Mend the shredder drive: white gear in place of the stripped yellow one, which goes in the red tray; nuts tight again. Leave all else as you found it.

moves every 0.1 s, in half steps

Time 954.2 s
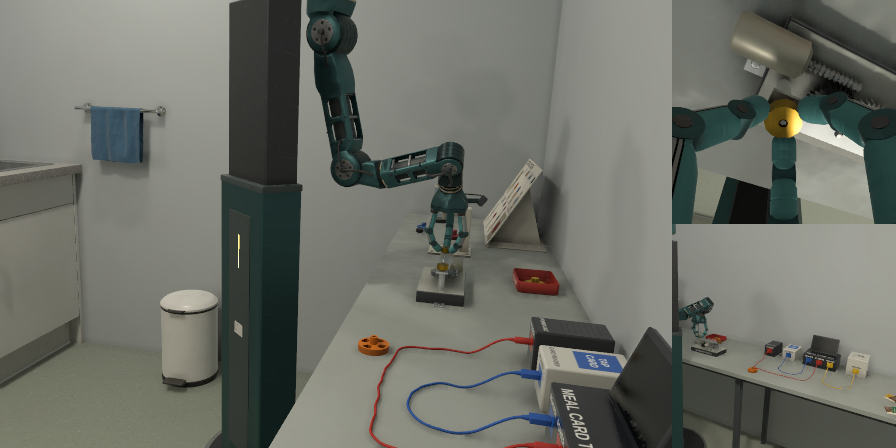C511 R576584622500600500468500405022t500480653i517510652m484509652e513537635

R500500500500558500500t500527484i470482477m530482477
R500498500498570499500t500524487i474485482m526485482
R500498500498572499500t500526485i472483479m529483479
R500498500500570500500m528483479
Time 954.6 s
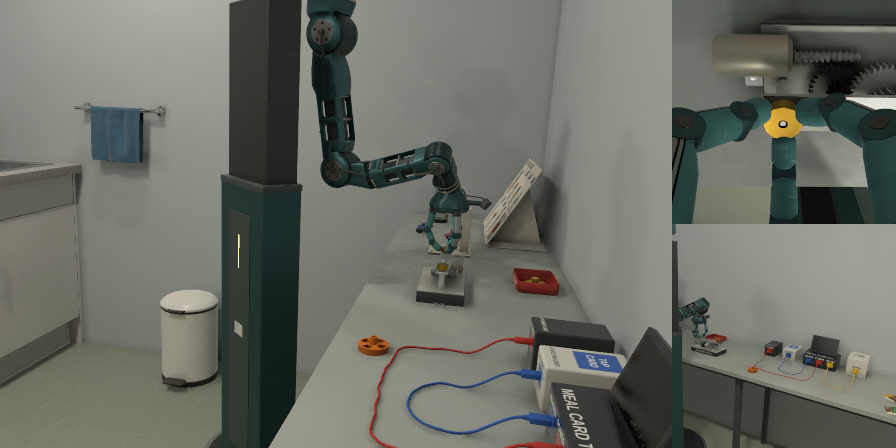C511 R576584622500600500428500430019t500482652i515509651m485509651e506538639

R500498500500572500500
R501498498498572499500m528483479
R501498498498572499500
R498498496500572500500
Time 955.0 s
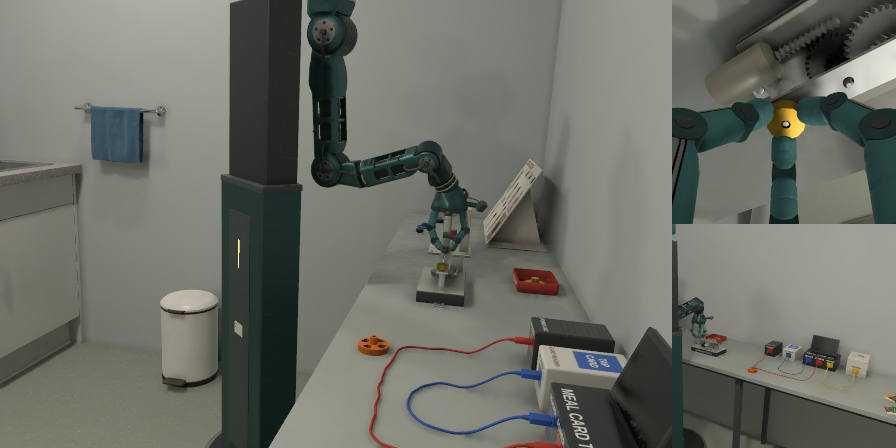C511 R577584623500600500403500476019t500483651i517510651m485508651e499539643

R498498496500568500500t500523487i470482479
R498498496498544499500
R497500498500518500500i470482477
Ri471483479
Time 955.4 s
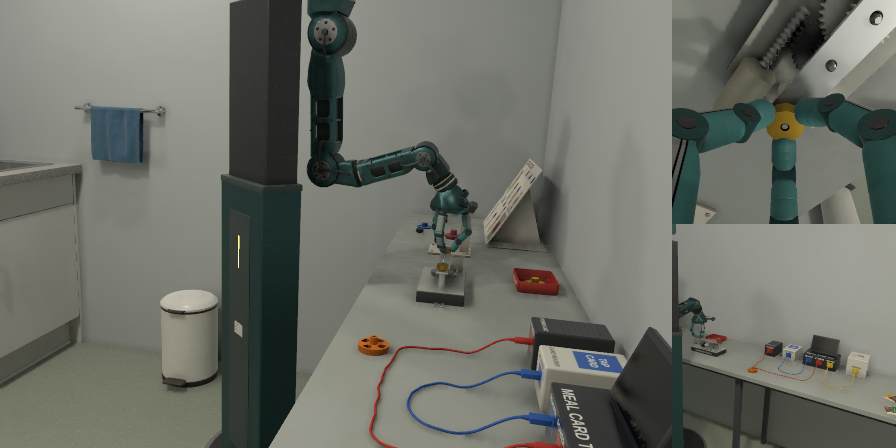C511 R577584622501600500400501508018t500484651i515509651m483510652e497539644

R496500502499502502500
hold
hold
R496498502t500517491i478487486m524486485
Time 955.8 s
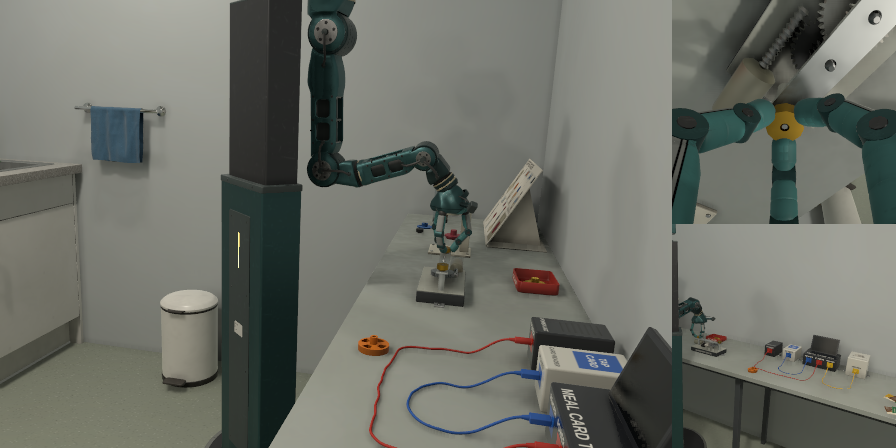C511 R577584622500600500400500509018t500484651i515509651m483510652e497539643

Rt500506497i492495496m509495496
R496498502t500499500i501500500m500500501
R496494502t500499500m499500500
R496478502t500499500i501501500m499501500
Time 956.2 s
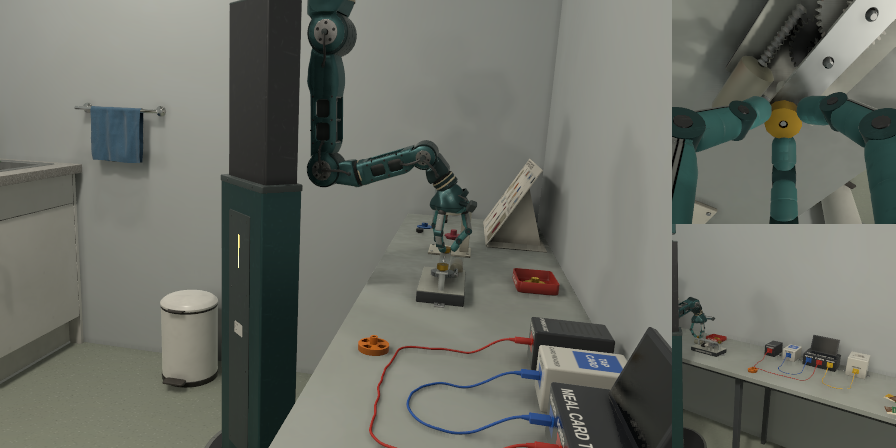C511 R576582622500600500400500509023t500480652i517510652m482510652e497539643

R497460498t500499499i501501499m498501499
R492442482492494493500t500495500i505503500m495503500
R486428461485486486500t500488500i510506500m490506500
R477420445481482482500t500483501i514508501m486508501
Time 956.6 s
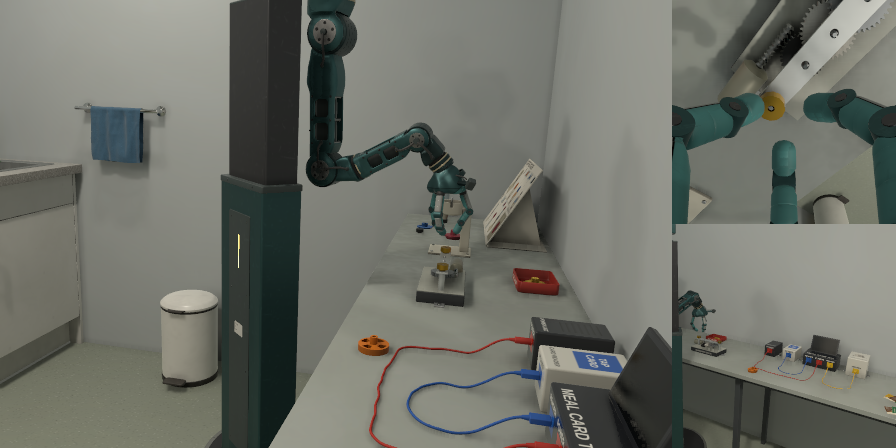C511 R574569616508599493400508502039t500473652i523513652m475514652e496539644

R473414435476480477500t500481501i517510501m484509501
R472414433475478476500t500481500i517510500m484509500
R474418434475478476500t500484500i515509500m486508500
R480434444479482481500i510506500
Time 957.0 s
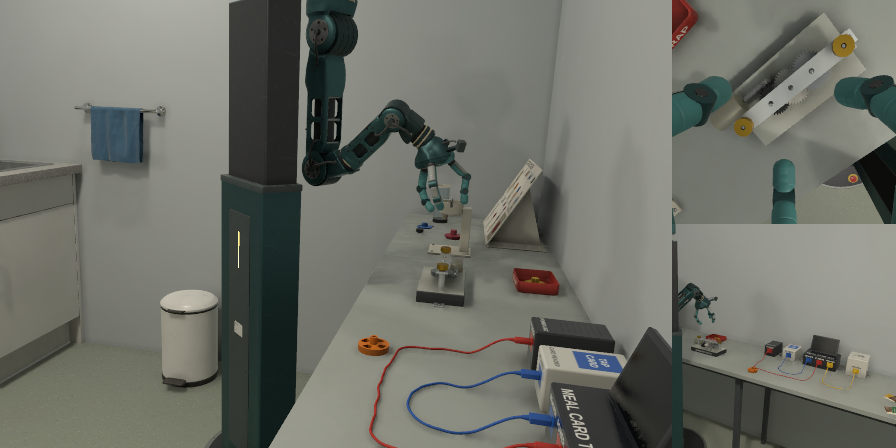C511 R569550602528593478405525484082t500450652i542525652m457525653e494539646

R485454459485488486500t500495500
R493476477491494492500
R499492495
hold
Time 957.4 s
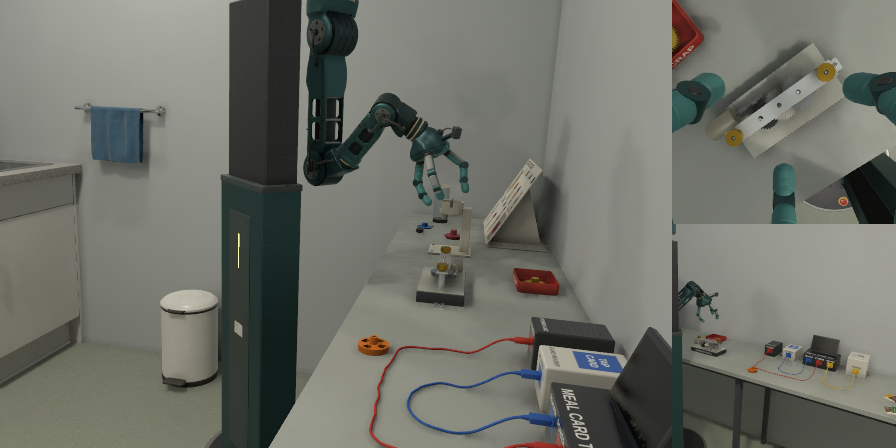C511 R567545597534590474407529478089t500447652i546526652m454526653e495539646

R500500500
hold
hold
hold
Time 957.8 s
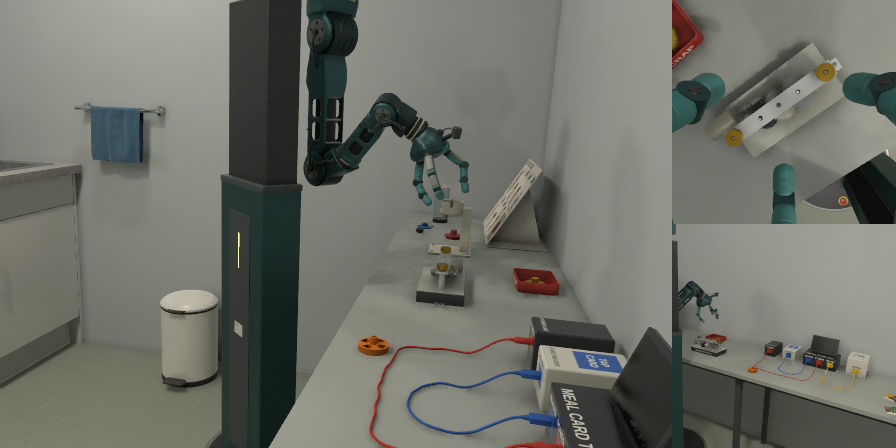C511 R567545597534591474407528478089t500447652i546526652m454526653e495539646

hold
hold
hold
hold
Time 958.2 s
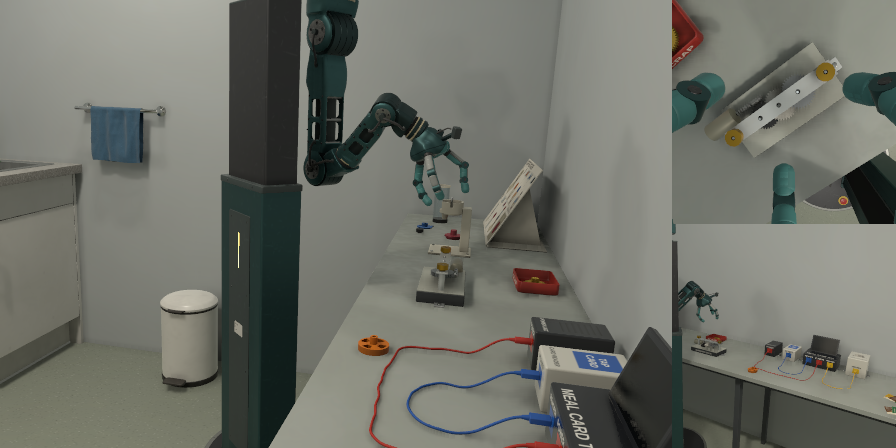C511 R567545597534591474407528478089t500447652i546526652m454526653e495539646

done
